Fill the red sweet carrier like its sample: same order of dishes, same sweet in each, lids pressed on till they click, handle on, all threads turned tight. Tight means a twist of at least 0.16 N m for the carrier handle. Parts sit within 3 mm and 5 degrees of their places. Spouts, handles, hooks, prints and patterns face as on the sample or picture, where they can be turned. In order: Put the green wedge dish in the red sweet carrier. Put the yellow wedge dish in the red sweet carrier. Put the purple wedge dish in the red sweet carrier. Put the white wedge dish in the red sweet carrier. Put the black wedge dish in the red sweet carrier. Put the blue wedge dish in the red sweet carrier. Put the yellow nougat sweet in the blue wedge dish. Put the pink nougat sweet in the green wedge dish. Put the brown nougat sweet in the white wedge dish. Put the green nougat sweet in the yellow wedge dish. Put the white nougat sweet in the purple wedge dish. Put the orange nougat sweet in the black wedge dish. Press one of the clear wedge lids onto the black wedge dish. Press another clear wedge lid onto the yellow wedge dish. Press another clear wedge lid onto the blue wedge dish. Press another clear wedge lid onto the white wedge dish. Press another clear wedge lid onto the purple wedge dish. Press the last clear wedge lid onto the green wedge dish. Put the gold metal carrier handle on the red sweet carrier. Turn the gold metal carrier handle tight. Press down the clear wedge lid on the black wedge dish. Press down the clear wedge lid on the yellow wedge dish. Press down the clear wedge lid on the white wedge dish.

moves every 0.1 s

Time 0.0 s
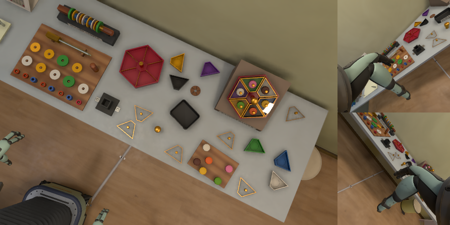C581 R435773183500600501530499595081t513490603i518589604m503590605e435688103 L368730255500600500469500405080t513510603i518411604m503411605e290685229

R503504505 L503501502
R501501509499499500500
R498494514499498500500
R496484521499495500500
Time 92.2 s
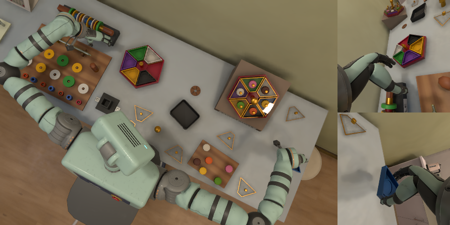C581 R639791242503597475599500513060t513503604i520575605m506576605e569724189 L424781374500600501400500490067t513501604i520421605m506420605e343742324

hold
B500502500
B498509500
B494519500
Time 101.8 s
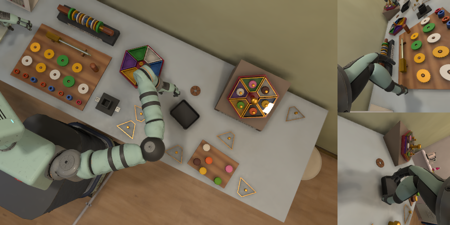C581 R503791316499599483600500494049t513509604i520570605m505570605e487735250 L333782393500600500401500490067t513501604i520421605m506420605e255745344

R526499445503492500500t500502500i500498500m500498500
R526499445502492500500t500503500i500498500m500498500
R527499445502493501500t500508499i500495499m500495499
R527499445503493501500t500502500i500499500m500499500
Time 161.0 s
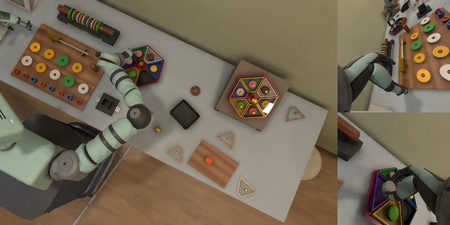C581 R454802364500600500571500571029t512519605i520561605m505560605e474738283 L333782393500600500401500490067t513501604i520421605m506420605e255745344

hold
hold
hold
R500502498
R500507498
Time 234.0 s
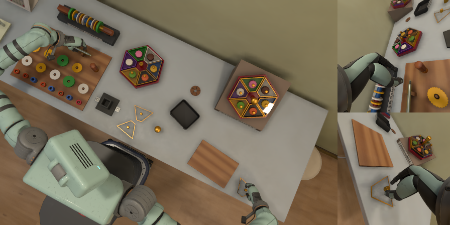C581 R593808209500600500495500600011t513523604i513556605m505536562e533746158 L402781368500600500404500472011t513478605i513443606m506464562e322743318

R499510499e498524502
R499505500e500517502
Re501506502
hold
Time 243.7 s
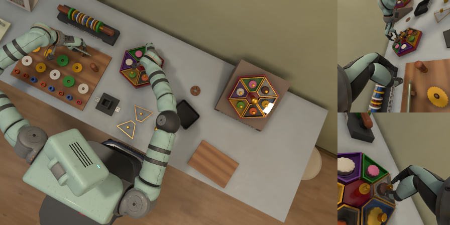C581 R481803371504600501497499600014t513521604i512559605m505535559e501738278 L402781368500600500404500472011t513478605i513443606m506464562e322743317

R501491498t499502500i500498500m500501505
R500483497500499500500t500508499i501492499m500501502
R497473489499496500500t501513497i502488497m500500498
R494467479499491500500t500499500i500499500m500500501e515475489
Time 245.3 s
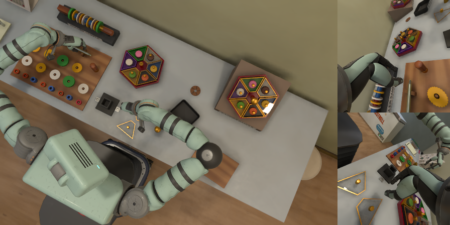C581 R458791296500600501406500534012t513522605i513556605m505537563e536727248 L402781368500600500404500472011t513478605i513443606m506464562e322743317

R486511451498477500500
R489521463498483501500e501516504
R494522479499490501500e500515505
R498517491
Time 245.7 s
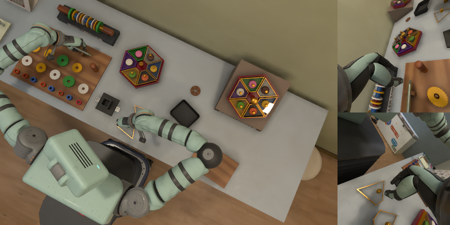C581 R454799283500600500401500513012t513522605i513556605m505537563e538732249 L402782368500600500404500472011t513478605i513443606m506464562e322743318

R499509496
hold
hold
R500499499
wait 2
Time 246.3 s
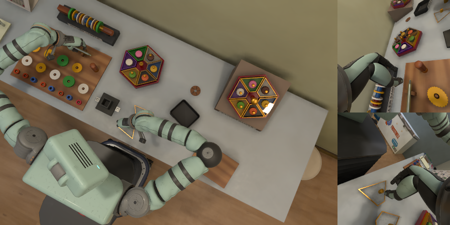C581 R453801283500600499401500513012t513522605i513556605m505537563e537734249 L402782368500600500404500472011t513478605i513443606m506464562e322743318

hold
hold
R500499499
R500499500
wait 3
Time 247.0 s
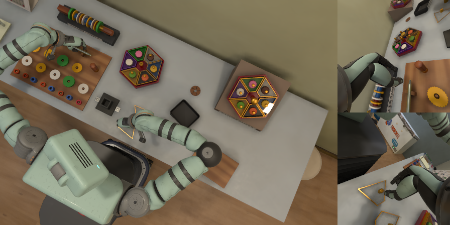C581 R453801283500600499401500513012t513522605i513556605m505537563e537734249 L402782368500600500404500472011t513478605i513443606m506464562e322743318

R501504498
R501509498
R501515498
R502518498501499499500
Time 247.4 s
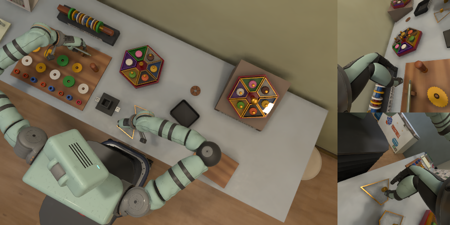C581 R454806283500600500401500513012t513522605i513556605m505537563e537737250 L402782368500600500404500472011t513478605i513443606m506464562e322743318

R501516498
R500511498
R500505498
hold
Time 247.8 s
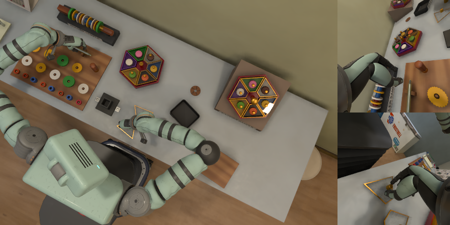C581 R454811283500600500401500512012t513522605i513556605m505537563e537740251 L402781368500600500404500472011t513478605i513443606m506464562e322743318

hold
Rt500504500i500498500
Rt500506500i500496500
hold
Rt500505500i500496500
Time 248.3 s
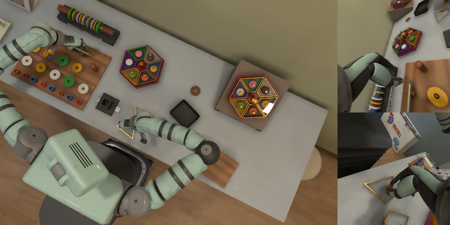C581 R454811283500600500401500512005t513527605i513553605m505537563e537740251 L402782368500600500404500472011t513478605i513443606m506464562e322743318

Rt500505500i500496500
Rt500505500i500496500
Rt500502499i500498499
Rt501506498i501494498m500500499
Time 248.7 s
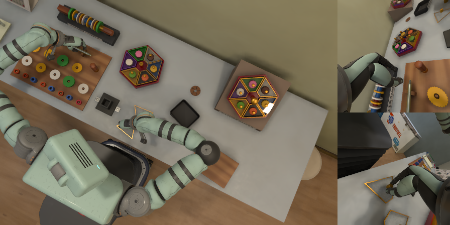C581 R454811283500600500401500512003t513529605i513551605m505537563e537740251 L402782368500600500404500472011t513478605i513443606m506464562e322743318

Rt501511496i502490496m500500497
Rt501512496i502488496
Rt501512496m500500497
Rm500500497
hold
Rm500500497
hold
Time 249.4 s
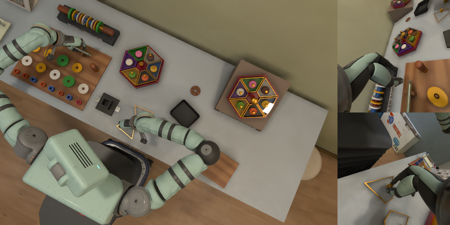C581 R454811283500600500401500512001t513530604i513550605m506537557e537740251 L402782368500600500404500472011t513478605i513443606m506464562e322743318

R500498499
R500492499m500500498
R500482498
R500469498
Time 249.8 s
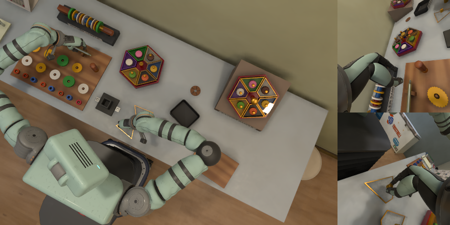C581 R454805283501600500401500512001t513530604i513550605m506537555e537738250 L402782368500600500404500472011t513478605i513443606m506464562e322743318

R501459502500502500500m500500498
R500456515500507500500
R500461531500513500500e491475503
R500476545500518501500e487484511
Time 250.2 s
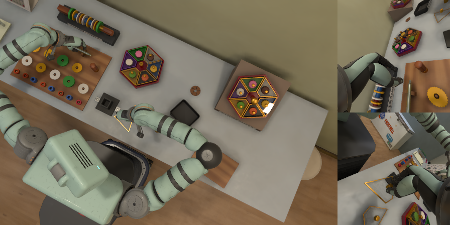C581 R454788293501600500404501526001t513530604i513550605m506537553e536727249 L402781368500600500404500472011t513478605i513443606m506464562e322743318

R500491554500522501500e483491518
R501498558500524500500
R501499558501525500500
R500500557501525500500
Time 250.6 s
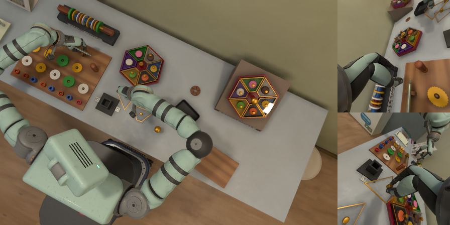C581 R454788319500600499419501559001t513530604i513550605m506537553e527723258 L402782368500600500404500472011t513478605i513443606m506464562e322743318

R500499558501524500500
R501499558502524499500
R501500558502525499500e463500525
R501501558502525500500e458502525
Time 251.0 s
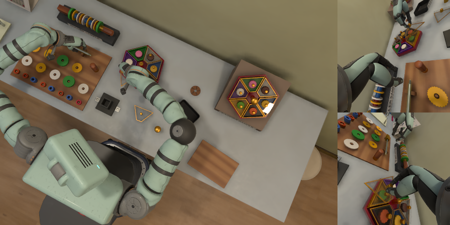C581 R455788345500600499446501584001t513530604i513550605m506537553e513722269 L402782368500600500404500472011t513478605i513443606m506464562e322743318

R501503556502524499500
R501513545501519499500
R501524532501514499500
R502526516502508499500
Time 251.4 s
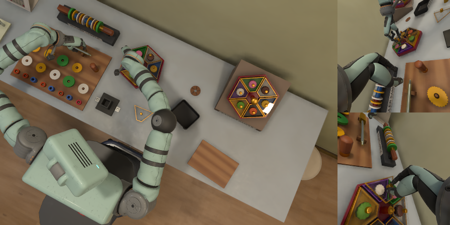C581 R455795363500600498469502595001t513530604i513550605m506537553e497729278 L402782368500600500404500472011t513478605i513443606m506464562e322743318

R501520504
R501510499
hold
hold
hold
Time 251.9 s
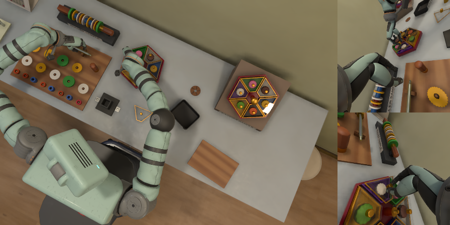C581 R455799364501600500470500595001t513530604i513550605m506537553e495732279 L402781368500600500404500472011t513478605i513443606m506464562e322742317

R500499498
hold
hold
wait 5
R500502497
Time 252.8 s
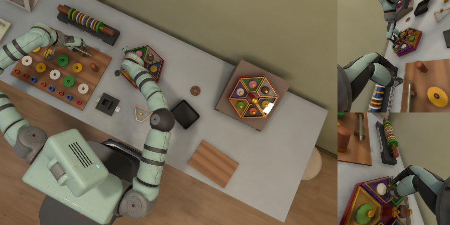C581 R455799364501600500470500595001t513530604i513550605m506537553e495732279 L402782368500600500404500472011t513478605i513443606m506464562e322742317

R499506497500500499500
R499507498
R500506498
R501503498
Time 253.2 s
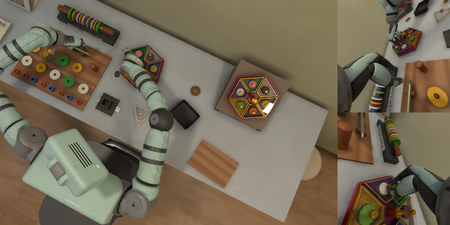C581 R455803363502600500470501595001t513530604i513550605m506537553e495734279 L402782368500600500404500472011t513478605i513443606m506464562e322742317

hold
hold
hold
R500503498
R500507498
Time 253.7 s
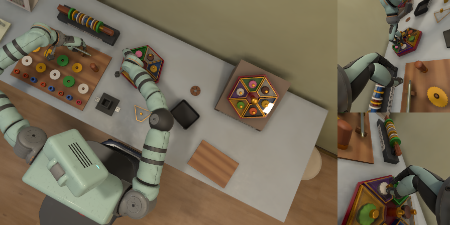C581 R455803363501600500470500595001t513530604i513550605m506537553e495735279 L402781368500600500404500472011t513478605i513443606m506464562e322743318

R501510498
R501513498
R501513498
hold
